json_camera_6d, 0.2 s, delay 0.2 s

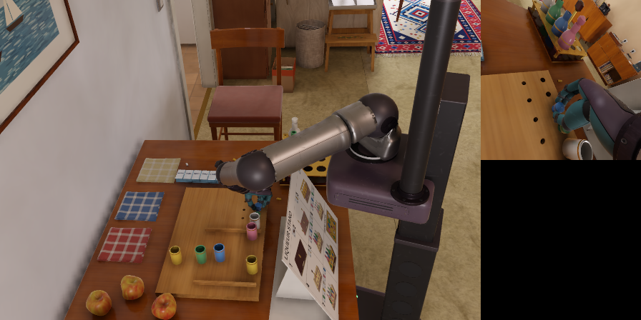R 61 157 1697, 6 79 60, 83 -38 41, 18, tips 15 31 123, 23 64 125, 6 64 124, -10 41 58, -21 40 53. Base. Camera 1200, -7 -79 -61
{"arm": {"position": [0.061, 0.157, 1.697], "rotation": [-0.557, -0.474, 0.682, 0.828, -0.381, 0.412], "gripper": 0.018, "thumb": [0.015, 0.031, 0.123], "index": [0.023, 0.064, 0.125], "middle": [0.006, 0.064, 0.124], "ring": [-0.010, 0.041, 0.058], "little": [-0.021, 0.040, 0.053]}, "base": [0.000, 0.000, 0.000]}

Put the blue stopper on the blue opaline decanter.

{"arm": {"position": [0.059, 0.088, 1.660], "rotation": [-0.721, -0.387, 0.575, 0.690, -0.477, 0.544], "gripper": 0.003, "thumb": [0.016, 0.039, 0.121], "index": [0.023, 0.060, 0.123], "middle": [0.006, 0.061, 0.123], "ring": [-0.010, 0.042, 0.057], "little": [-0.021, 0.041, 0.052]}, "base": [0.000, 0.000, 0.000]}
